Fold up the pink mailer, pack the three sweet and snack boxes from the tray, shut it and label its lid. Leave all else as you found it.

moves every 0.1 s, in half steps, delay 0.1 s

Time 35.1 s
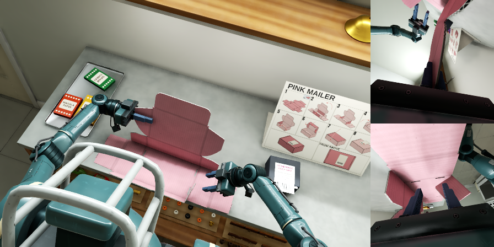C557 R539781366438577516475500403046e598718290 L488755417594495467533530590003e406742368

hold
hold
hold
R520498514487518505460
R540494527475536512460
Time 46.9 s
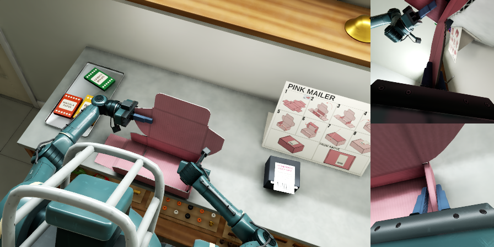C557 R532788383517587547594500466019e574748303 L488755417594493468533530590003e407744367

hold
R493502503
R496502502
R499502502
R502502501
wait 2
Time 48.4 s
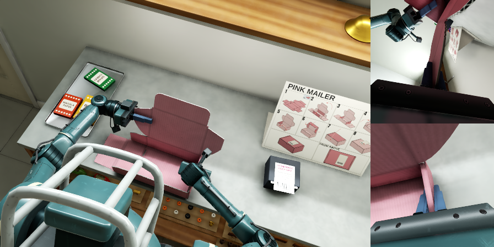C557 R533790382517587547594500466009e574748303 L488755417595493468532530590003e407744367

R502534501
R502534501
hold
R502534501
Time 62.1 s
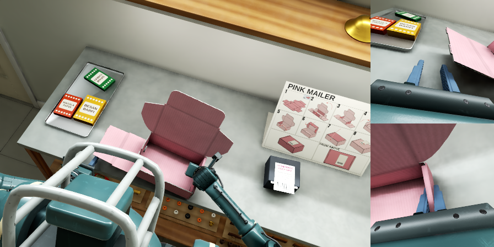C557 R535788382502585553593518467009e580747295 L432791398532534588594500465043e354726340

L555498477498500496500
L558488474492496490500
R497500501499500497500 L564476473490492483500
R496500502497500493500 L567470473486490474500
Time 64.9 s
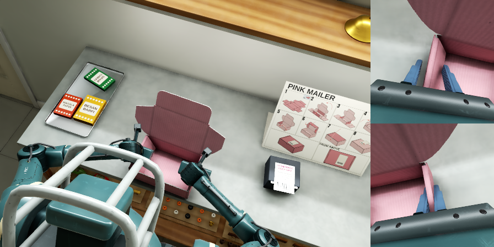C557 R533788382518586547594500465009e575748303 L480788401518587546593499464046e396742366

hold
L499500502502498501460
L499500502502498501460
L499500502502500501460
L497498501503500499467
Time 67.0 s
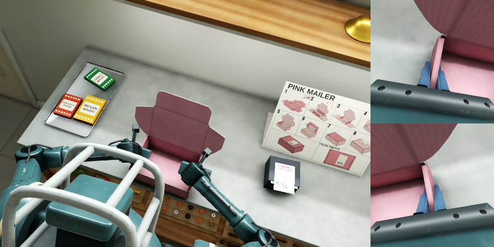C557 R533788382517586547594500466009e575748303 L479790401518587547594499465010e394742365

R500500500 L499528502
L498528503
L498530503
L498530503
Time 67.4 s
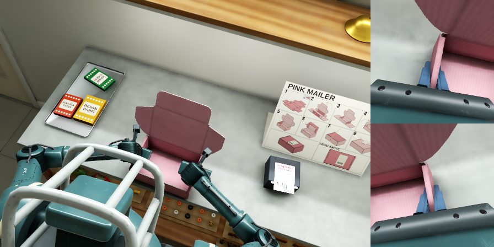C557 R533788382517586547594500466009e575748303 L479791401517588545594500465010e395742365

L499532504
hold
hold
L498506506507500497510
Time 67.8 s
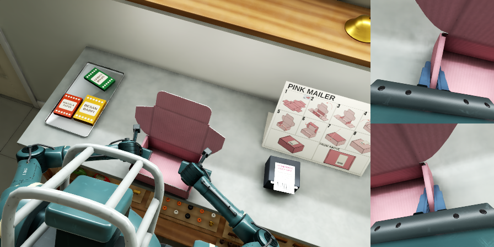C557 R533788382517586547594500465009e575748303 L479791401517588544594500465010e395742365

L498486506507500497505
L501480506
hold
hold
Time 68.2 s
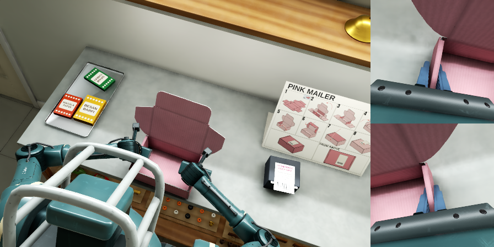C557 R533788382517586547594500466009e575748303 L478789402517588545594500465015e395742366

L500500500503500499500
hold
hold
hold
hold
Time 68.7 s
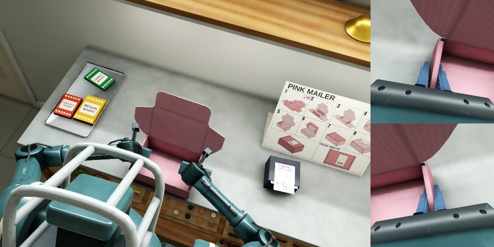C557 R533788382517587547594500466009e575748303 L478788402518587547594500465015e394742365

L501500498500500500494
hold
L500500500500500500496
hold
L499500502500500500496
hold
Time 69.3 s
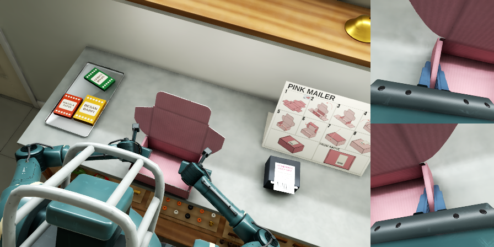C557 R533788382517587547594500466009e575748303 L479788401518587547594499465009e394742365

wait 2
R502496501 L499498502
R502492504 L501492503
R505482511 L502480511
R509468523500498500500 L507468522502498501500
R513462538 L511462534
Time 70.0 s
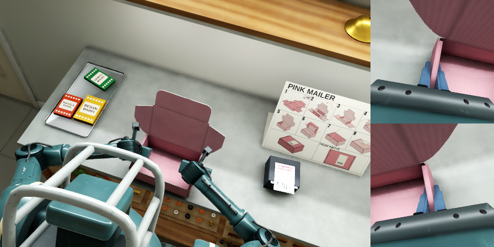C557 R533787383517587547594500466009e575747304 L479787402518587547594499465009e395741366

R517462550500496500500 L512462547499496502500
R518470558 L513470552499496502500
R520478560500496500500 L514478553502496501500
R518486551 L513486548502496501500
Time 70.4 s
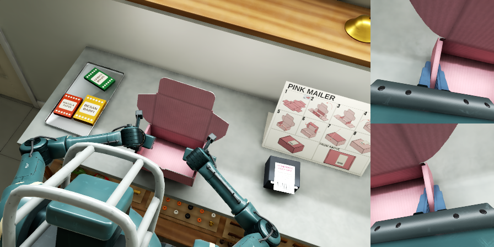C557 R536779393516587547595500468009e574743310 L482779411517587547594500467009e399737370

R515492539500498500500 L509492537
R509498523 L504498522
R503500509 L500500510
hold
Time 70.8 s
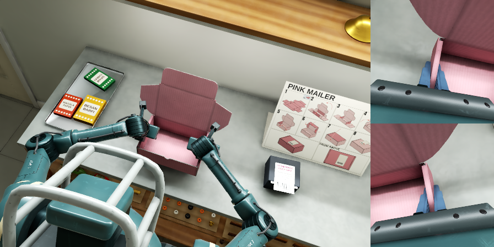C557 R539777402515587548595500470009e573740315 L484777419516587547595500469009e403735372

hold
hold
B500501499
B500504494
R501500498 B501509488
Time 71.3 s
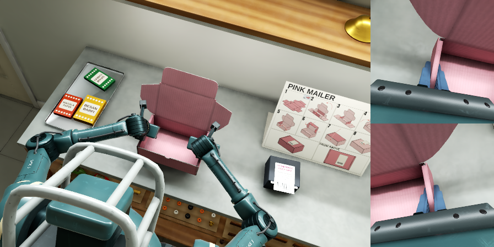C557 R539777402515587548595501470009e573740315 L484777419516587547595500469009e403735372

B501515481
B502520475
B502524469
B503528465
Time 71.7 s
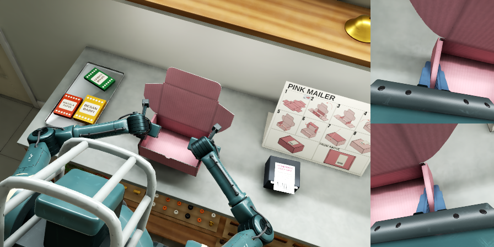C557 R540777400518587547593501464009e569740312 L487777421519587546593500463009e403735378

B503531461
B504533457
B504535454
B504537452
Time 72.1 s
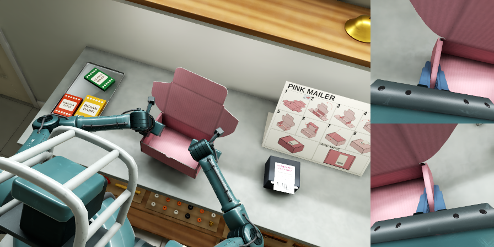C557 R543777396523587544588501453009e561740305 L492777423524587544588500452009e404735390

B504538451
B504538452
B504538452
B504536453
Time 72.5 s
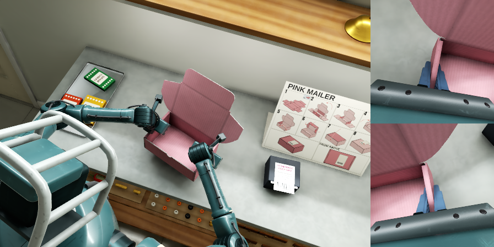C557 R544777392529587541582501442009e550740299 L497777425530587540581500441009e406735405

B504534456
B504531460
B503528464
B502524469
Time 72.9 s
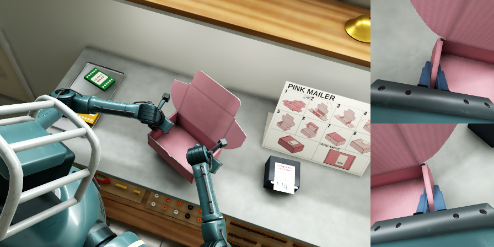C557 R546777387534587537572501431009e539740294 L504777426535587536572500430009e410735418

B502520474
B501515480
B501510487
B500505494
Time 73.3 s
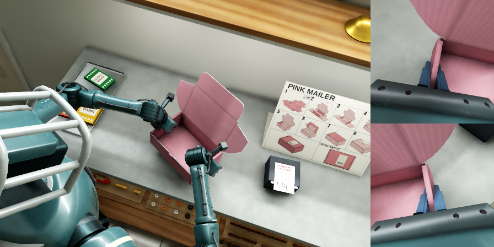C557 R546777384537587534567500426009e532740292 L507777427538587533566500425009e414735426

hold
hold
R500502500500500500509 L500502500500500500509
R500510500 L499510502
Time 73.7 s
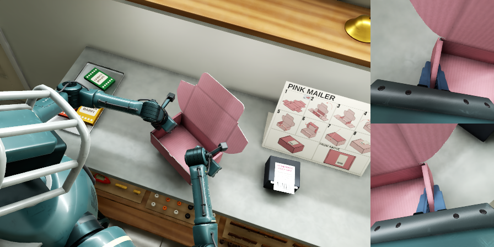C557 R546777384537587534567501426009e531740292 L507777426538587533566500425009e414735427

R498522499 L497522501
R498536499 L496536502
R497544501 L496546502
R499542502499498497500 L498542503
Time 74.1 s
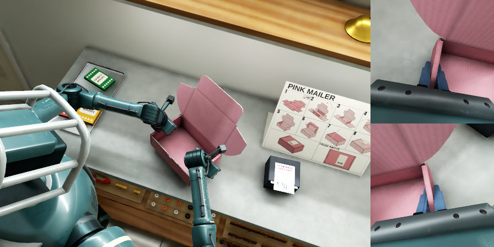C557 R546782384537587534567501425009e530741292 L507782427538587533566500425010e413737426

R500534500 L498536503
R499528497 L497528501
R499526497500500500500 L497526501
R499528497 L497526501
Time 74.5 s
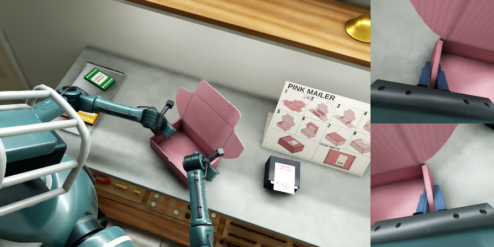C557 R546788385538586534567500426010e528744291 L507789427538586533566499425010e413739425

R499534497 L497534501
R499530497 L499528502
R501528498 L499526502
R501520498 L501518503
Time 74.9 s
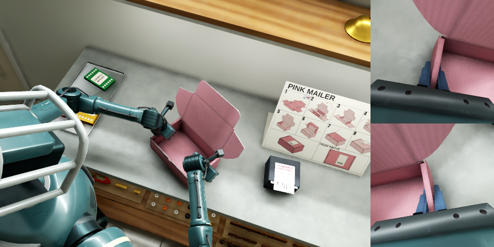C557 R545790384537587533567500426010e528744292 L507791427537587532566499425010e413740424

R501510498 L499510504
R502502501 L499500504
R502494501 L499492504
R503492499 L501492503
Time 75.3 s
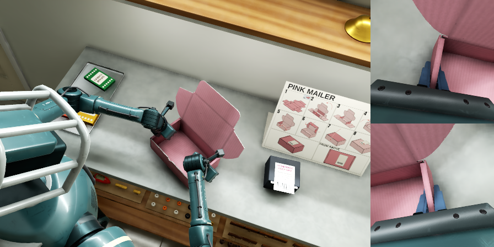C557 R545790384537587533567500426010e528744292 L507790427537587532566499425010e413740425

R501496498
hold
hold
L498500503502500501540
L499498504502500501540
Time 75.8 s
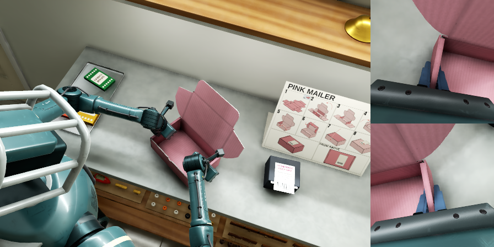C557 R546789384537586534567500426009e528744291 L507789427538587533566499425010e413740425

L500492500500500500540
L498484496500502500540
L491468492500500500540
L488448489500500500540
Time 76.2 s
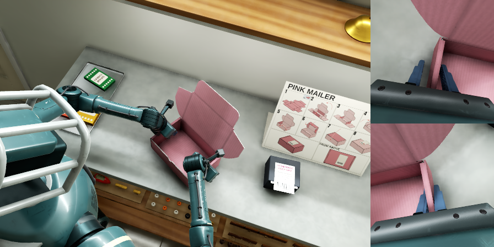C557 R546789384537586534567500426009e528744291 L507788427538586533566500425041e412739425

L482426490500500500540
L475416498500500500540
L462424517499500502533
L444444539496498502500
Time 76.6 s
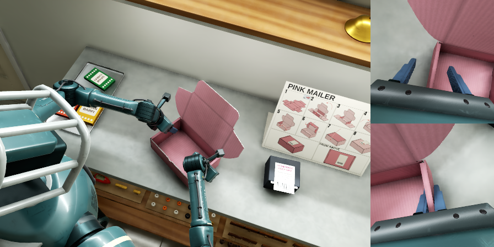C557 R546789384537586534567500426009e528744291 L503773426538586533566500425077e410734429

L422470554493494503500
L404494556491488506500
L388512547486482510500
L378518538481478514500
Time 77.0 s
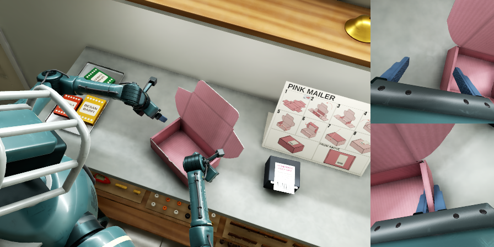C557 R546789384537586534567500426009e528744291 L487766435535588531569499428101e396729434

L377520528478476514500
L375518527477474516500
L373518527477474516500
L375518527478474514500
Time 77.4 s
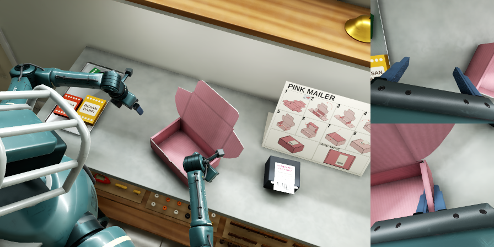C557 R546789384537586534567500426009e528744291 L461770443521595522581496441101e375723434

L377520525478474514500
L377520525477476516500
L388522523480478515500
L406528518484480513500
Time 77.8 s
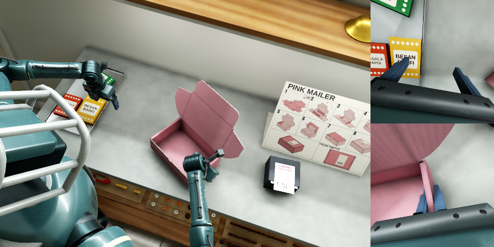C557 R546789384537586534567500426009e528744291 L435774448507599509591497458101e357712431

L433538513489486509500
L461544507492492504500
L483540503
L494530501
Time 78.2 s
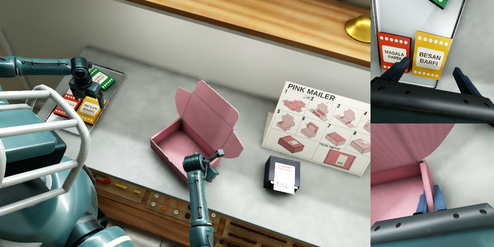C557 R546789384537586534567500426009e528744291 L420781451500600500595500468101e350708428

L503516499
hold
hold
hold
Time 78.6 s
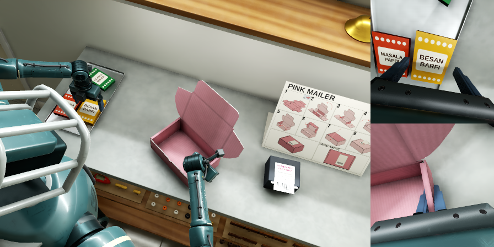C557 R546789384537587534567500426009e528744291 L419785451500600500595500468101e351709428

L500504500
L499512497
L501518496
L501520496
L501514498
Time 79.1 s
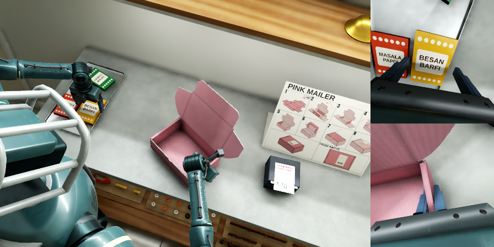C557 R546789384537586534567500426009e528744291 L419787451500600500595500468101e351710428

L501506498
L501502498
hold
hold
hold
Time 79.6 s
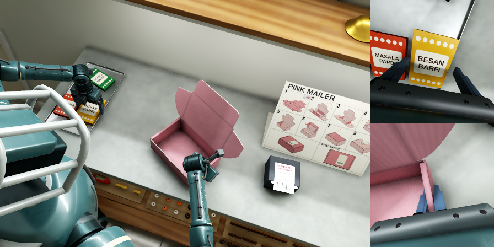C557 R546789384537586534567500426009e528744291 L420789450500600500595500468101e352711428

L500502500
L499504502
L499508502
L499510502
L500512500
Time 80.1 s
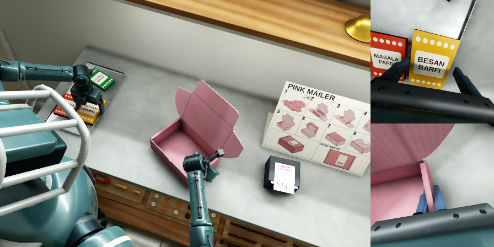C557 R546789384537586534567500426009e528744291 L419790451500600500595500468101e352711428

L500512500
L500512500
L500510500
L500510500
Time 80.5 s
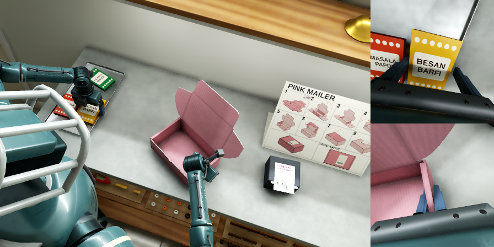C557 R546789384537587534567500426009e528744291 L419793450500600500595500468101e352712428

hold
hold
hold
L500500500500500500497
hold
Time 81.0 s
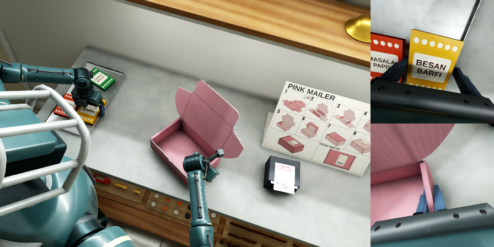C557 R546789384537586534567500426009e528744291 L419794450500600500595500468101e353713428

L499500502500498500497
hold
L500500500500500500497
hold
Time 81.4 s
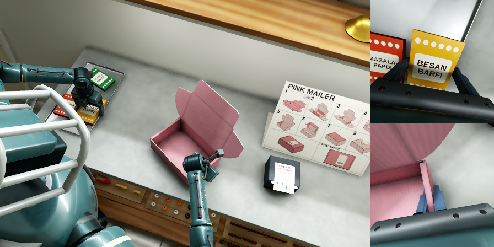C557 R546789384537586534567500426009e528744291 L419794451500600500595500469095e353713428

L500500500500500500497
hold
L500500500500500500497
L500500500500500500497
L500500500500500500497
L500500500500500500497
L500500500500500500497
L500500500500500500497
L500500500500500500497
L500500500500500500497
L500500500500500500497
L500500500500500500497
L500500500500500500497
L500500500500500500497
L500500500500500500497
L500500500500500500497
L500500500500500500497
L500500500500500500497
L500500500500500500497
L500500500500500500497
L500500500500500500497
L500500500500500500497
L500500500500500500497
L500500500500500500497
L500500500500500500497
L500500500500500500497
L500500500500500500497
L500500500500500500497
L500500500500500500497
L500500500500500500497
L500500500500500500497
L500500500500500500497
L500500500500500500497
L500500500500500500497
L500500500500500500497
L500500500500500500497
L500500500500500500497
L500500500500500500497
L500500500500500500497
L500500500500500500497
L500500500500500500497
L500500500500500500497
L500500500500500500497
L500500500500500500497
L498500499500500500497
L498500499500500500497
L497500501
hold
L494496501
L494486501
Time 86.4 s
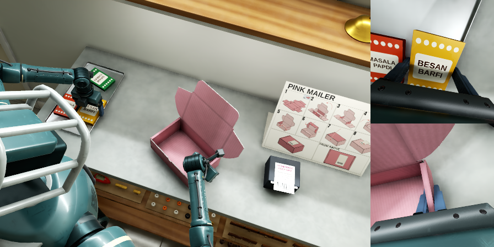C557 R546789384537587534567500426009e528744291 L419794451500600500595500468092e352712428

L498470499502498501500
L510446490502494501497
L525432474500488500497
L547434449498480499500
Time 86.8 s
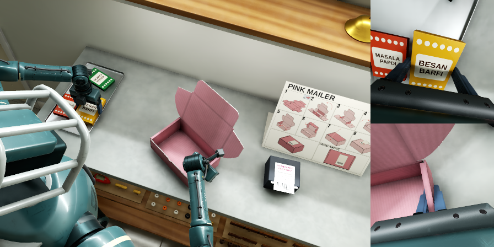C557 R545789384537586534567500426009e528744291 L418790450500600500595501469090e351710428

L566440429500470500497
L577452412500464500497
L584460409501462498497
L587466407500462500497
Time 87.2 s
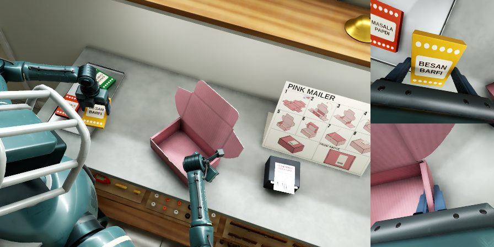C557 R545789384537587534567500426009e528744291 L431775436500600500599500489090e357714430

L593470416500462500497
L604478433500464500497e622552513
L614486450498466499497e633534508
L625494466498468499497e633512504
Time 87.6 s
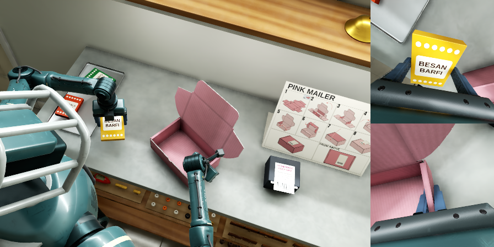C557 R545789384537586534567500426009e528744291 L451769418500600500599500516090e379727434

L632498474501468498497e634492499
L633498479501468498497e630490487
L633500479501468498497e628496471
L631500478499468497500
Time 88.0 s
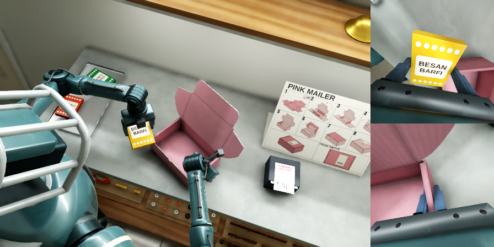C557 R546789384537587534567500426009e528744291 L475769413499600501593500536090e408727433

L631500478499468497500
L622504481501472498500
L606508483501476498497
L574510490499482497497
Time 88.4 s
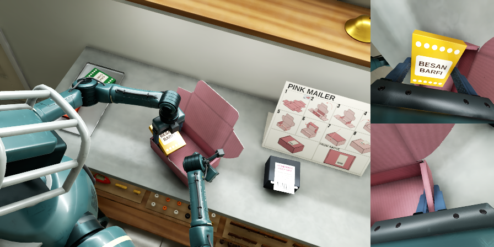C557 R546789384537587534567500426009e528744291 L502769408499600500582501557089e433726422

L545510494499488497497
L519506501501494498497
L504502501501500498497
L499500502498500499497
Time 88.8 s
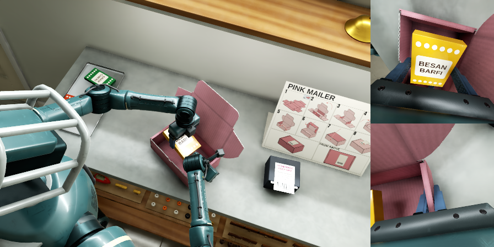C557 R546789384537587534567500426009e528744291 L516771405500600500575500566089e443724415

L499500502498500499497
L500504500500500500497
L500522500500500500497
L500548500500500500497
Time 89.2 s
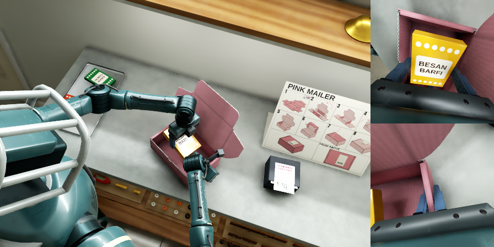C557 R546789384537587534567500426009e528744291 L517771406500600500575500566089e442724415

L500574500500500500497
L500586500500502500497
L500578500500502500497
L499560502500500500497
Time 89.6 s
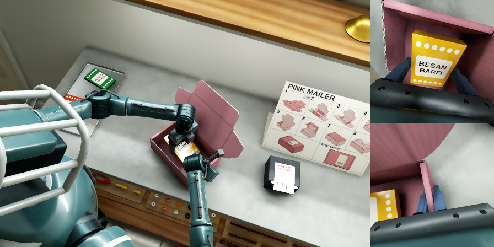C557 R546789384537587534567500426009e528744291 L517785406500600500575500566089e442730413

L500536500
L500518500
hold
hold
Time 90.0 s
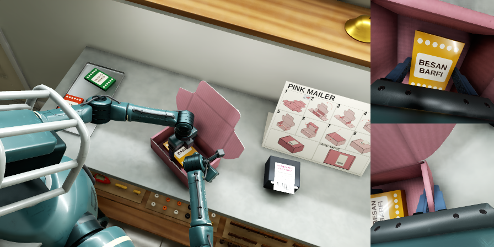C557 R546789384537587533567500426010e528744291 L517793406500600500576500565090e442732410

L499508502500498500510
L499508502500498500508
L499506502
L500496500
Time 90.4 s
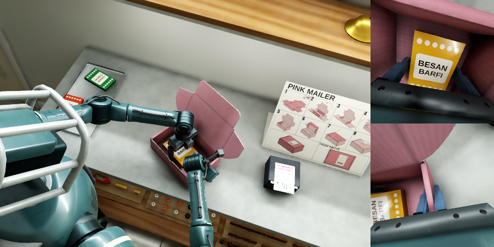C557 R546789384537587534567500426010e528744291 L517795406500600500575500566098e442733410

L500484500
L500470500
L500442500
L497420501e499466523
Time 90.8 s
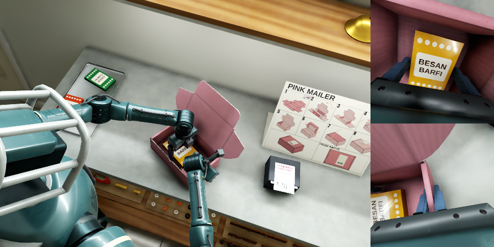C557 R546789384537587534567500426010e528744291 L517791406500600500575500566097e442732411

L490408508
L475414519502498501500
L451436537500496500500
L428462553500494500500
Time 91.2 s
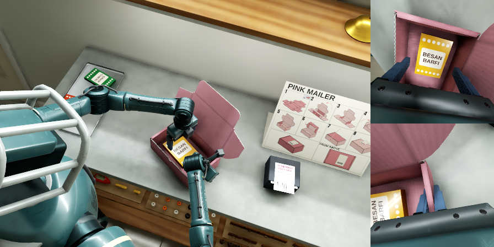C557 R546789384537587534567500426010e528744291 L514774408500600500575500566097e440725417

L410484565499492502500
L404496570499490502500
L402500573500490500500
L401500575500492500500
